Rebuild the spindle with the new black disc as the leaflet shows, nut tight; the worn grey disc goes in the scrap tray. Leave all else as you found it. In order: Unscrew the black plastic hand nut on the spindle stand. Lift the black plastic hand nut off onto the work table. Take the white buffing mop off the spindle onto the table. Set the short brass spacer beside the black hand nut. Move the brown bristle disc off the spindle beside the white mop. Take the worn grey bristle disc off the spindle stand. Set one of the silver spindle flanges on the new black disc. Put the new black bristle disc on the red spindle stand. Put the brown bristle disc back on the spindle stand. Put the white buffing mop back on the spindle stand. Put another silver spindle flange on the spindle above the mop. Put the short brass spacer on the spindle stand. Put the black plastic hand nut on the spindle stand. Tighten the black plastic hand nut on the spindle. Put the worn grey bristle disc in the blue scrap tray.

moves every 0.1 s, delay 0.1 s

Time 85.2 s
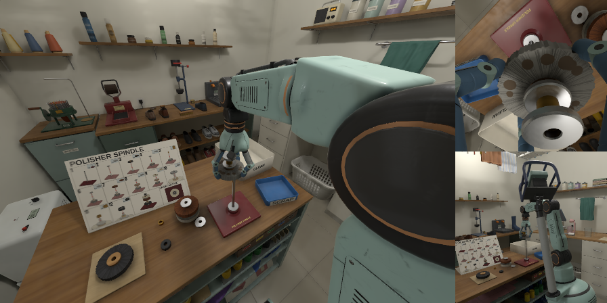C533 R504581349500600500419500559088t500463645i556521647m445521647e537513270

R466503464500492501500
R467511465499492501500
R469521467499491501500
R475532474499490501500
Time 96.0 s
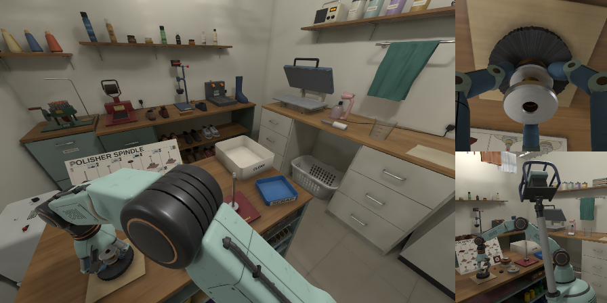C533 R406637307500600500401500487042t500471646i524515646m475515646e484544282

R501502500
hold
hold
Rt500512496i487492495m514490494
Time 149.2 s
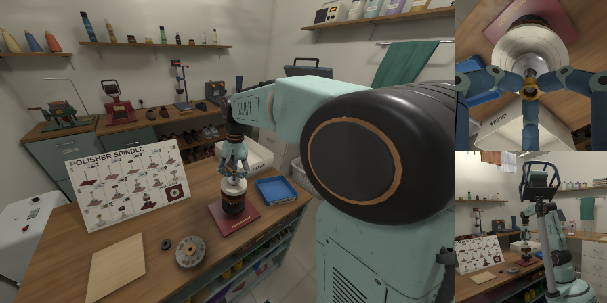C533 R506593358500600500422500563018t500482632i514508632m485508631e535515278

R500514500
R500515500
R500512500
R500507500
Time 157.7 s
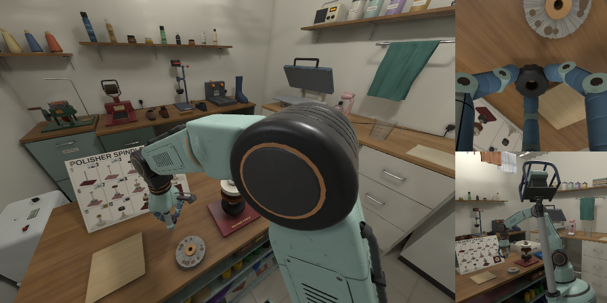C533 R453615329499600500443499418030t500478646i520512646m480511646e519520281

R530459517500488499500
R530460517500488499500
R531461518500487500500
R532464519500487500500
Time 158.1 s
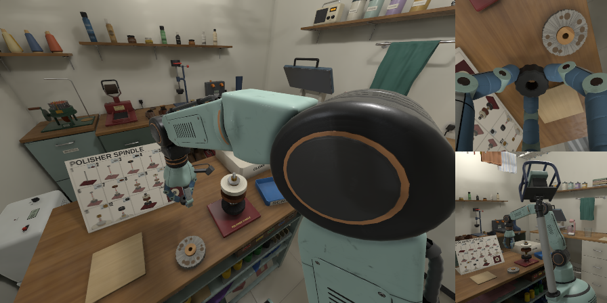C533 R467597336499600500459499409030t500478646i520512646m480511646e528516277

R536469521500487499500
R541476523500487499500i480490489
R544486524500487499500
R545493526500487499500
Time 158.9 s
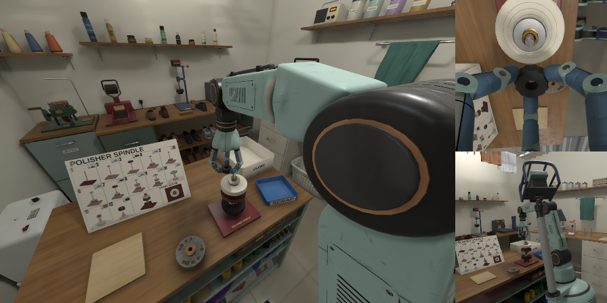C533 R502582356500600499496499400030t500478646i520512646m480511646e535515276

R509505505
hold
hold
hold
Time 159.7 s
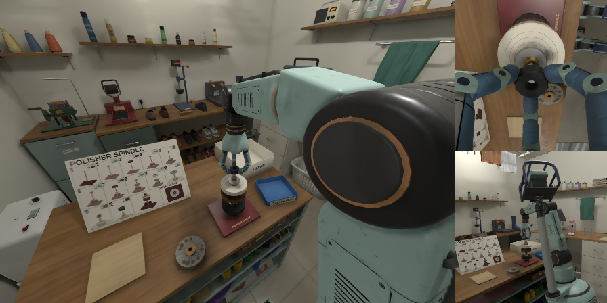C533 R507587359500600500502500400030t500478646i520512646m480511646e535515277

R500509500
R500508500
R500505500
hold
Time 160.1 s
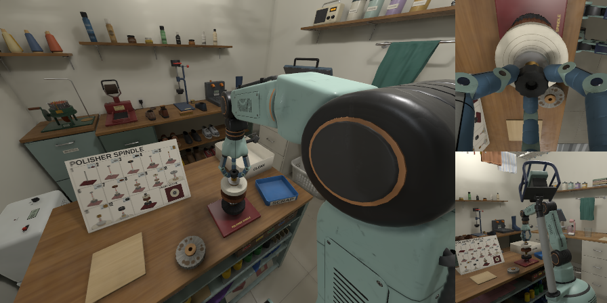C533 R506591359500600500502500400030t500478646i520512646m480511646e535515277

hold
R500500500500523500500t500519491i477487487m524486486
R500500500500546500500t500529483i465480474m536480473
R500500500500553499500t500534478i460477466m540477465
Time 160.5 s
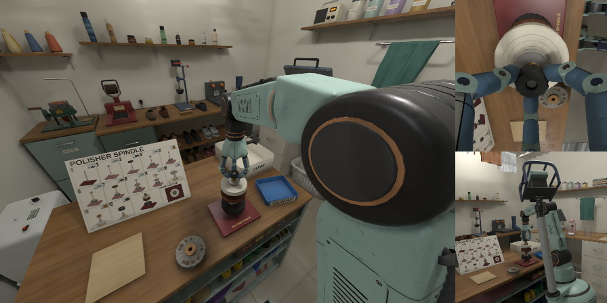C533 R506591359500600500488500401030t500478646i520512646m480511646e535515277

R500500500500553499500
R500500500500555500500
R500500499500555500500i459478466
R500499499500554500500
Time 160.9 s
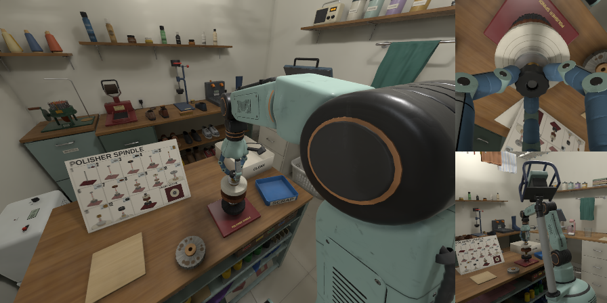C533 R506591359500600500420500440028t500479645i521511646m481511645e535515278

R500499499500555500500
R500500500500555500500
R499499500500554500500
R499499500500555500500
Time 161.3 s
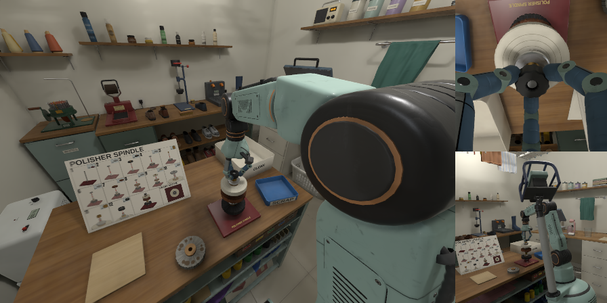C533 R507591359500600500402500518028t500479645i521511646m481511645e535515278

R499500500500555500500
R499499500500555500500
R499499500500554500500i458479466m539476466
R499500501500554500500
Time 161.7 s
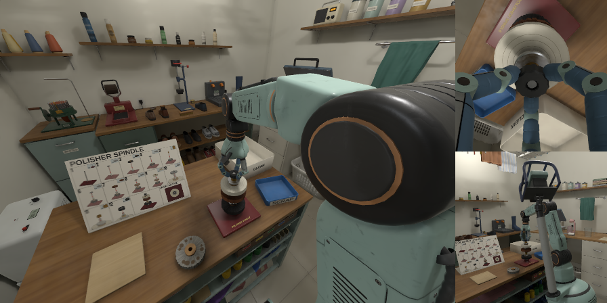C533 R507591359499600500446500584028t500479645i520511646m481511645e535515278

R499499501500554499500
R499499501500555499500
R499500501501555500500
R500499501501555500500
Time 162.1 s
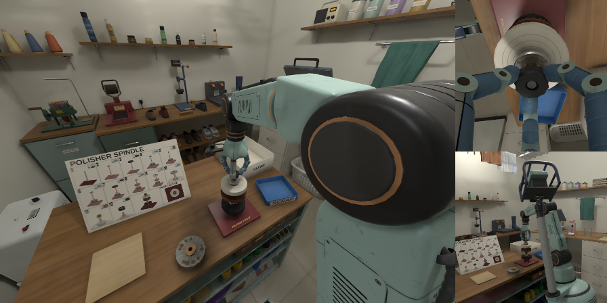C533 R507592359500600500524500597028t500479645i520511645m480510645e535515278

R500499501500555500500
R500500501500554500500
R500499501500554500500
R500499501500555500500
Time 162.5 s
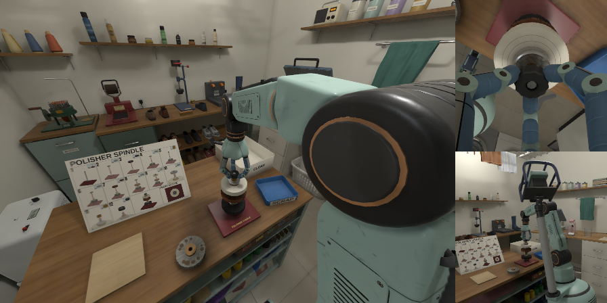C533 R506592359500600500588500548028t500479645i519511645m480510645e535515277

R500499501500555499500
R501499501500555499500
R501500501500554500500t500526485i467483477m533482477
R501500500501554500500t500509496i487493494m513493494
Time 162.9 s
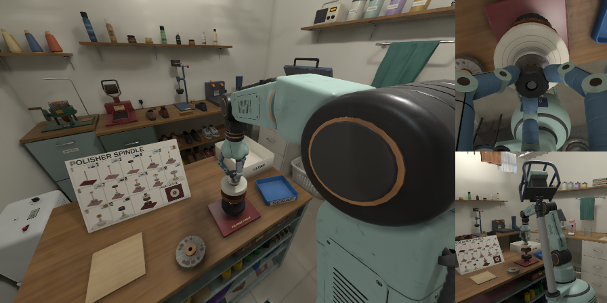C533 R506592359500600500595500468028t500479645i519512645m480510646e535515278

R501499500500551500500t500499500i501500500m499500500
R500500500500532500500t500497500i502501500m498501500
R500500500500512500500t500496500i504503500m496502500
R500500500t500494500i505503500m495503500
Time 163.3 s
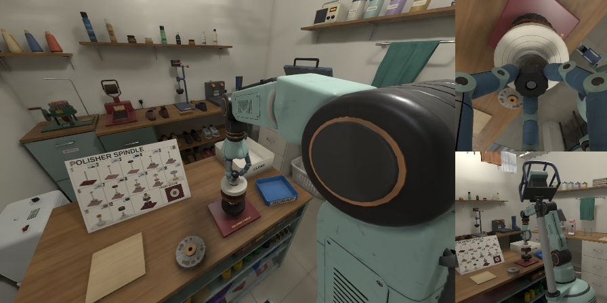C533 R506592359500600500554500416033t500476646i522512646m478512646e535515277

Ri504503500m496503500
R500500500500496500500t500497501
R500500500500477500500i501501501
R500500500500456500500
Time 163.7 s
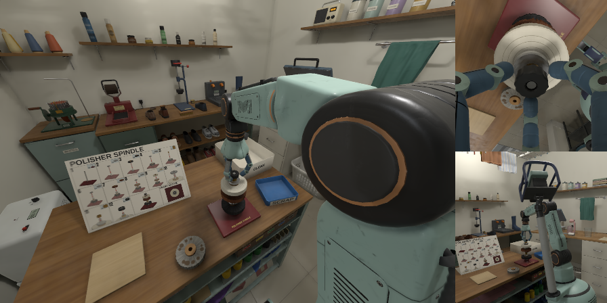C533 R506592359500600500555500416044t500470646i526515646m474515646e535515277

R500500500500447500500
R500500500500445500500
R500500500500444500500
R501500500500444500500
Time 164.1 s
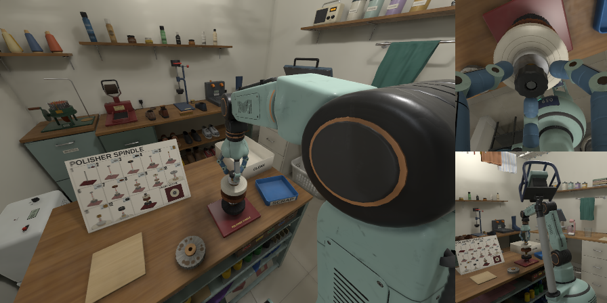C533 R506592359500600501596500474045t500470647i527516647m473515646e535515277

R501500500500445500500
R500500500500444500500
R500500500500444500500
R500500500499445500500
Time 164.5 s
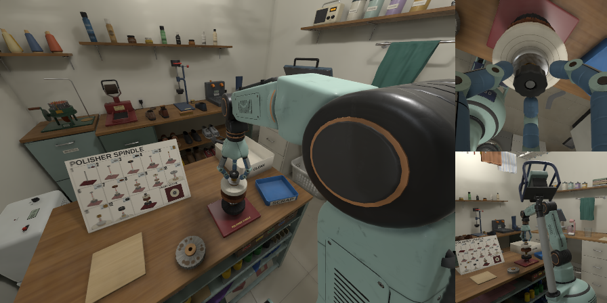C533 R507591359500600501584500555045t500470647i527516647m473515646e535515277

R500500500499445500500
R500500501500444501500
R500500500500445501500
R500500500500444500500
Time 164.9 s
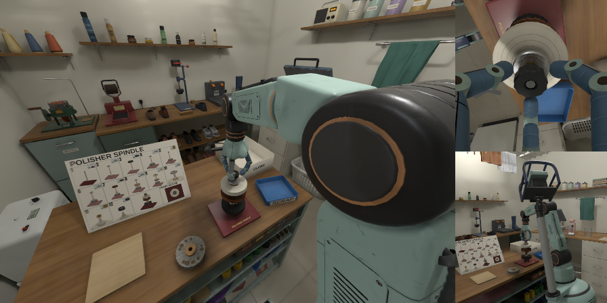C533 R507592359499600500516500599045t500470647i527516647m473515646e535515277

R500500500500445500500
R500500500500445500500
R500500500500445500500
R500500500500445500500
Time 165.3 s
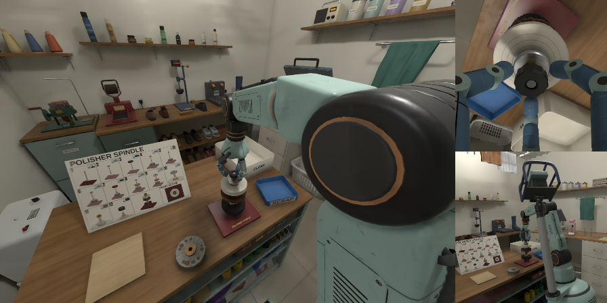C533 R507592359499600500438500578045t500470647i527516647m473515646e535515277

R500500500500444500500
R500500500500444500500
R500500500500445500500
R500500500500445500500
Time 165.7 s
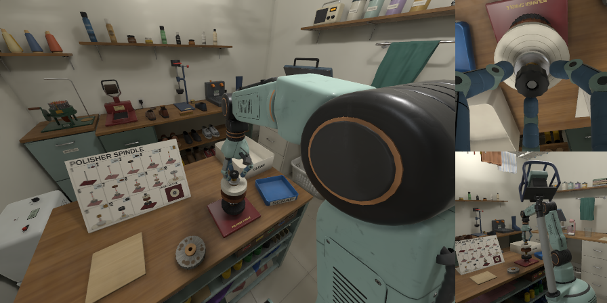C533 R507592359500600500400500506045t500470647i527516647m473515646e535515278

R500500500500445500500
R500500500500444500500
R500500500500444500500
R500500500500445500500t500505500i495497500m504498501
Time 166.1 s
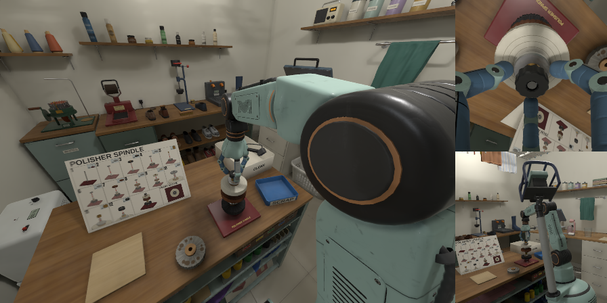C533 R507592359500600500429500430045t500470647i527516647m473515646e535515278

R500500500500444500500
R500500500500448500500t500505500i495497500m504498500
R500500500500468500500t500505500i495497500m505497500
Rt500505500i495497500m505497500
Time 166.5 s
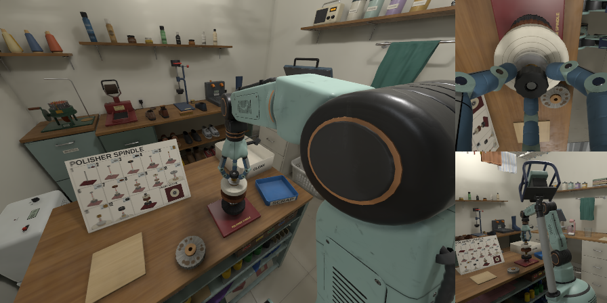C533 R507592359501600500502500400036t500475647i522513647m477513647e535515278

Rt500501500i497498500m501500500
R501500500500500500500t500514494i482489491m518490491
Rt500527485i467481476m534481477
R500500500t500532481i463478469m539479470
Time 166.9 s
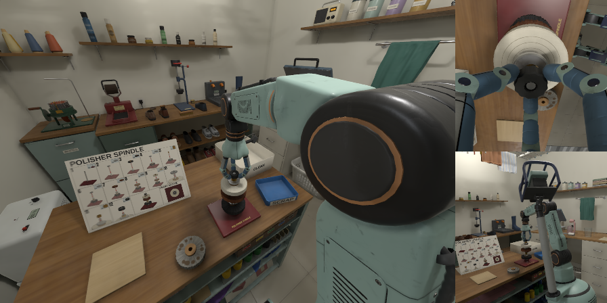C533 R507592359501600500512500401030t500478647i519511647m478512647e535515278

R500499500500504500500t500528483i466480473m536481473
R500499500500523500500t500525486i469482478m533482478
R500499500500544500500m532482478
R500499500501554500500t500526485i467481475m534481476
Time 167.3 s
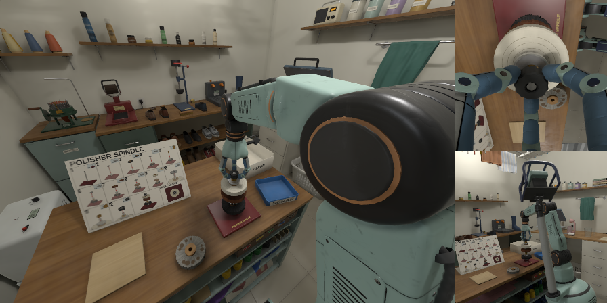C533 R507592359501600500488500401029t500479646i519511646m479512646e535515278

R500499500501556500500t500529482i463480470m537479471
R500499500500555500500t500532479i460478465m540477466
R500499501500555500500t500533478i459477463m541476464
R500499501500556500500
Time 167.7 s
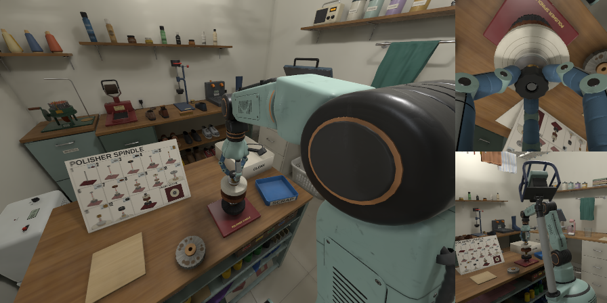C533 R507592359500600500419500441028t500479645i519511646m480512646e535515278

R500499501500556500500
R500499501500555499500
R500499501500556499500
R500499502500556500500
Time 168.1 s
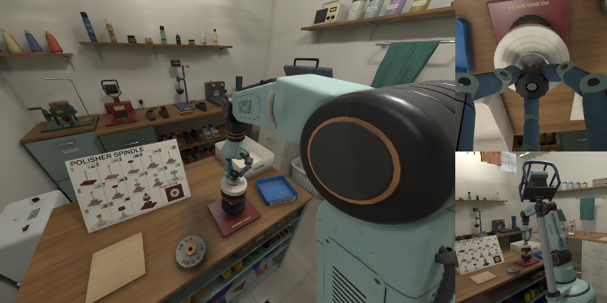C533 R507592359500600499402500521028t500479645i519510646m480512646e535515278

R500499502501555500500
R500499502501556499500
R501499502500556499500i457479463m539476465
R501499502500555500500
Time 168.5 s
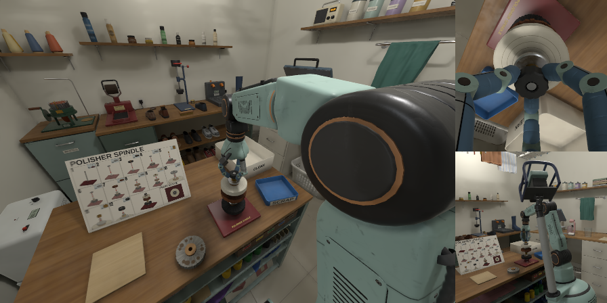C532 R507592359500600500450500587028t500479646i520510646m480512646e535515278

R501499502500556500500
R502499502500556499500
R502499501500555499500
R502499501500555499500
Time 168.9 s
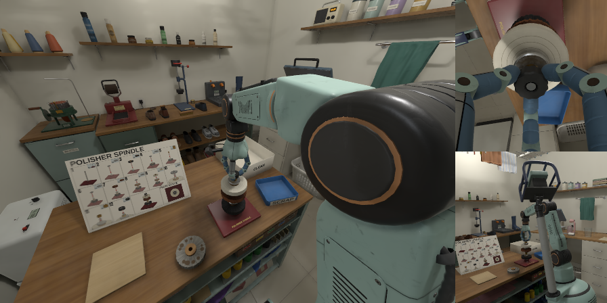C533 R507592359499600500531501595028t500478646i519510646m480511646e535515278

R502499501500555500500
R502499501500556499500
R502499501500556499500
R502499500500555499500
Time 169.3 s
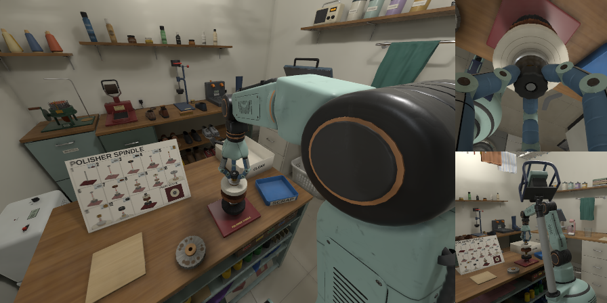C533 R506592359500600500591500541028t500479646i519510646m479511646e535515278

R502498500500555500500
R502499500500556500500
R502499500500556499500t500527485i466483475m533481476
R501498500500555499500t500510496i487493494m513493494
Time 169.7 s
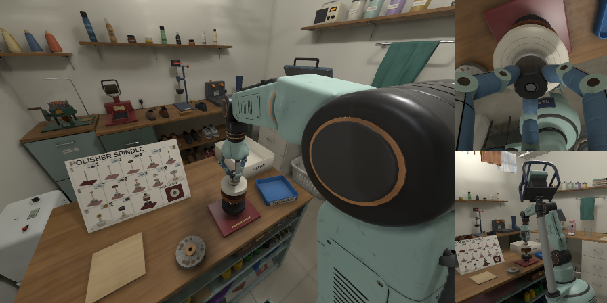C533 R507592359500600501591501460028t500479646i518510646m479511646e535515277

R501499500500552500500t500499500i501500500m500501500
R501499499500533500500t500497500i503501500m498501500
Rt500495500i504502500m497502500
Rt500493500i507504500m496503500
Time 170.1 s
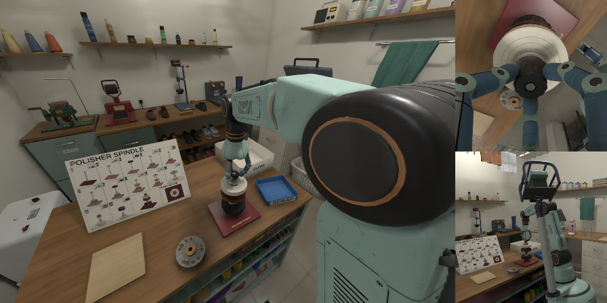C533 R507592359500600501553500415034t500475646i521511647m477513646e535515277

R500500500500500500500t500494500i505504500m496503500
Rt500497500m498502500
R500500500500496500500i501501500
R500500500500477500500
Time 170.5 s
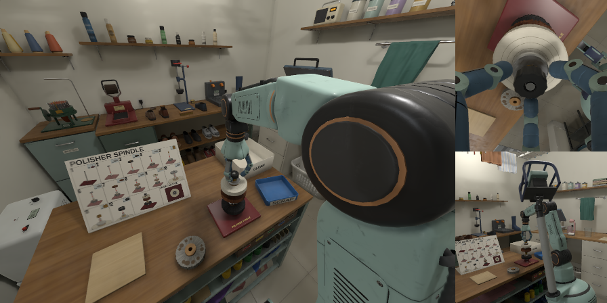C533 R507592359500600501553500415046t500469646i526515647m473515646e535515277

R500500500500456500500
R500500500500446500500
R500500500500445500500
R500500500500445500500
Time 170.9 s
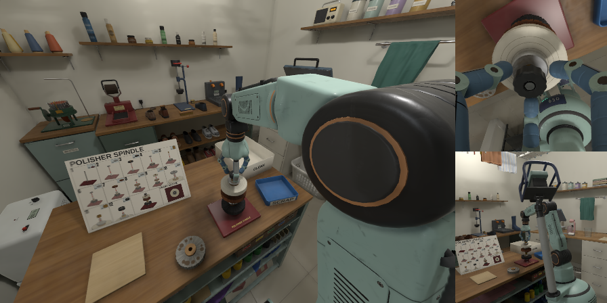C533 R507592359500600501593500464046t500469646i526515647m473516646e535515277

R500500500499445500500
R500500500499444500500
R500500500500444501500
R500500500500445501500
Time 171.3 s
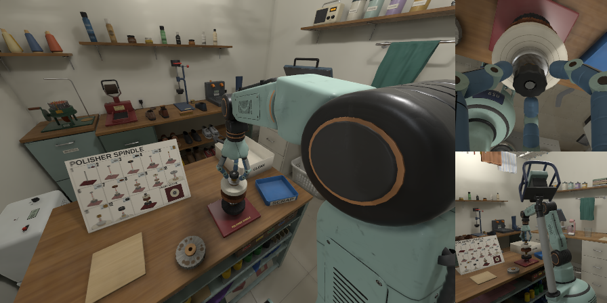C533 R507592359500600500589500545046t500469646i526515647m473516646e535515277

R500500500500445500500
R500500500500444500500
R500500500500444500500
R500500500500445500500
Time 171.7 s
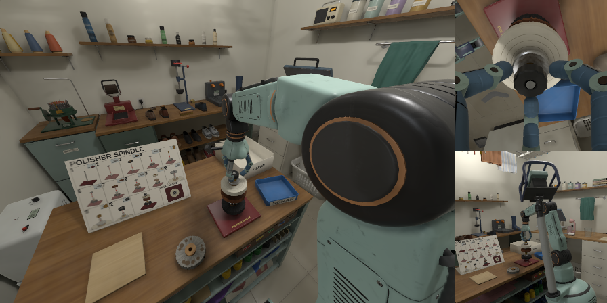C533 R507592359499600500526500597046t500469646i526515647m473516646e535515277

R499500500500445500500
R499500500500444500500
R500500500500444500500
R500500500500445500500
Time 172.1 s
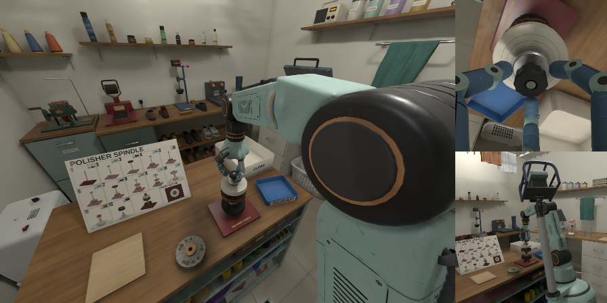C533 R507592359500600500446500584046t500469646i526515647m473516646e535515277

R500500500499445500500
R500500500499445500500
R500500500500445500500
R500500500500445500500
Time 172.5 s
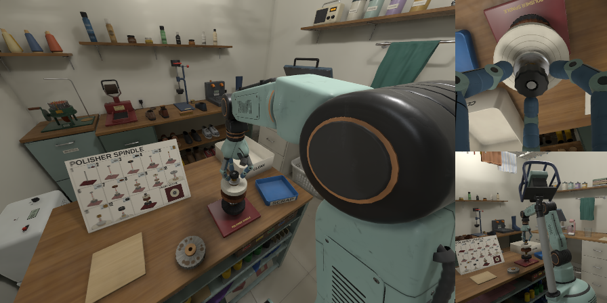C533 R507592359500600499401500517046t500469646i526515647m473516646e535515278

R500500500500444500500
R500500500500444500500
R500500500500445500500
R500500500500445501500
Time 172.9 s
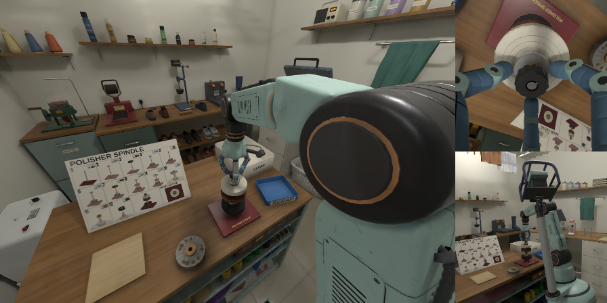C533 R507592359501600500422500438046t500469646i526515647m473516646e535515278

R500500500500445501500t500504500i496498500m504498500
R500500500500445500500
R499500500500449500500i496497500m504498500
R500500500500468500500t500504501i496497500m504497500
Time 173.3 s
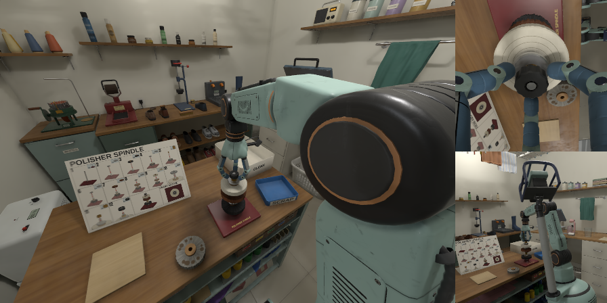C533 R507592359501600500492500400039t500473646i523514647m476514646e535515278

Ri496497500m504497500
Rt500504500i495497500m504497500
R500500500500500500500t500501500i499499500m501500500
Rt500515494i482490491m518490491
R500500500500504500500t500528485i467481476m533481477
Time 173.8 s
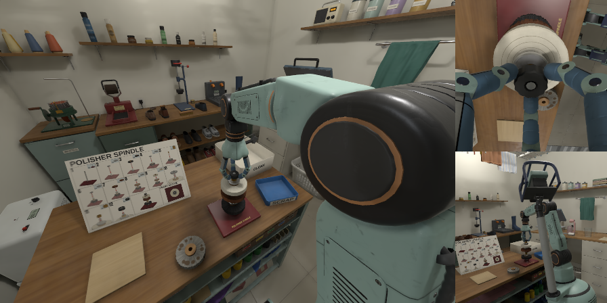C533 R507592359501600500512500401033t500475647i521512647m478512647e535515278

R500500500500523500500t500536476i458476462m542476463
R500500500500544500500t500535477i459476463
R500499500500553500500m540476465
R500499500500555500500t500533478
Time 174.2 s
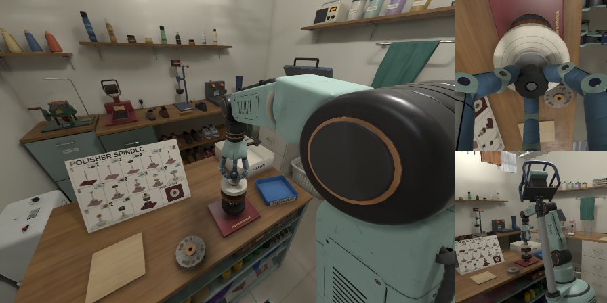C533 R507592359501600500478500402029t500478646i519512646m481512646e535515278

R500499500500555500500
R500499500500556499500
R500499500500556499500
R499499500500555500500
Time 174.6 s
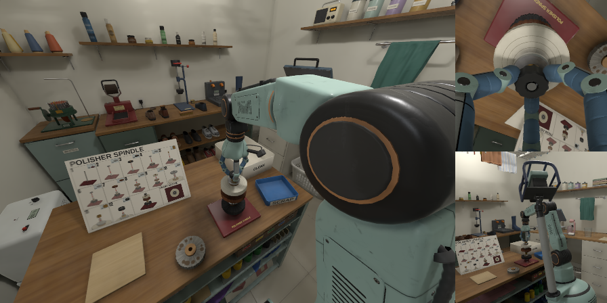C533 R507592359500600499413500451028t500479646i519512646m481512646e535515278

R500499500501556500500
R500499500500556499500
R500499500500556500500
R500499500500556500500
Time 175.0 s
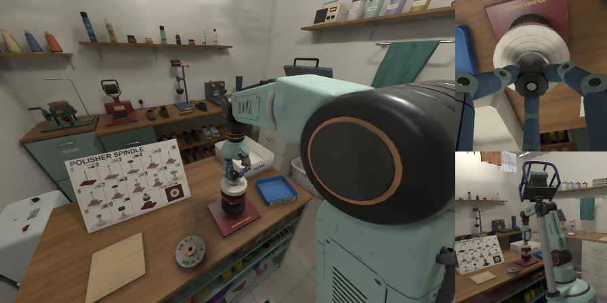C533 R507592359500600499405500531028t500478646i520511646m481512646e535515278

R500499500500556500500
R499499501500556499500
R500499500500556499500
R500499500500555500500
